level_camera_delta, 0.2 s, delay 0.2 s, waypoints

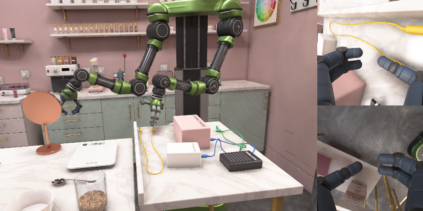R -518 330 1209, -12 99 10, 78 4 62, 24, tips 0 -21 129, 12 20 131, -12 20 131. L -41 351 1041, -14 67 -73, -24 70 68, 24, tips 0 21 130, 12 -20 131, -12 -20 131. Base. Camera 401, -1 24 97, 100 3 0

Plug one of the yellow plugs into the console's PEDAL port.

R500500500500500500501t500499500i500500500m500500500 L505506506542416531500t500500499i500501499m500501500 B500499500
